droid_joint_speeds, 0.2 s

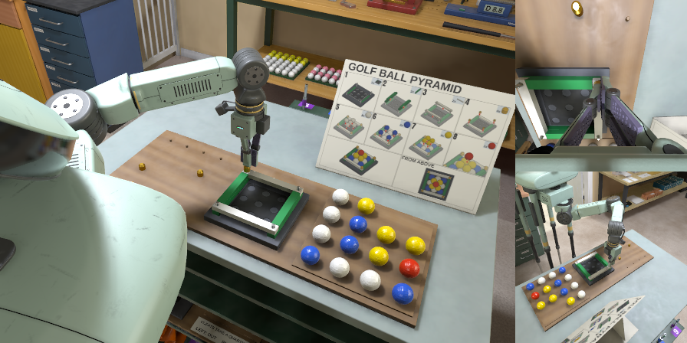R joints -36 107 80 95 72 98 -137, 717 -125 85, 1 -1 -100, 97 -25 1, 0. Torso joints 594. Base. Camera -51 -296 703, 75 14 -64, 22 -98 4

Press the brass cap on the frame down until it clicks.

[0.00, 0.07, -0.07, -0.04, -0.07, 0.06, 0.01, 1.00, -0.001, 0.000, 0.000, 0.00]
